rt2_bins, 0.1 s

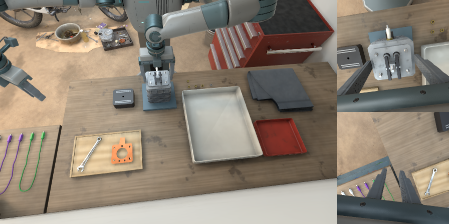R 558 -511 227, 0 0 -100, 52 85 0, 33. L 480 -20 173, 0 0 -100, 1 100 0, 113. Base. Camera 973 -44 813, -43 7 -90, 12 99 2

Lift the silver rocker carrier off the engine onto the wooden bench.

0 128 128 128 128 128 128 189 128 128 128 128 128 128 96 128 128 128
